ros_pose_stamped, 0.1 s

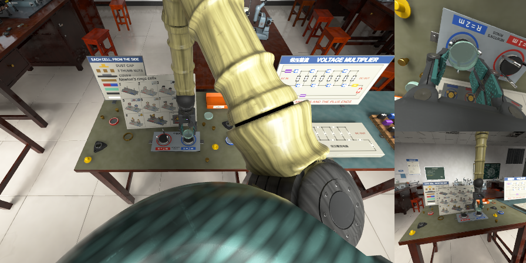R 592 -361 67, -1 0 -100, 61 79 0, 55. Base. Head -38 54. Camera 108 -46 833, 47 -36 -81, -62 -79 0
pose: {position: {x: 0.5924, y: -0.3607, z: 0.0670}, orientation: {x: -0.321, y: -0.947, z: 0.001, w: 0.003}}
gripper: {position: 0.0546}
base: {forward: 0.0000, left: 0.0000, turn_left: 0.000}
head: {pan: -0.663, tilt: 0.937}

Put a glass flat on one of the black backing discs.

pose: {position: {x: 0.5925, y: -0.3610, z: 0.0457}, orientation: {x: -0.320, y: -0.947, z: 0.000, w: 0.002}}
gripper: {position: 0.0464}
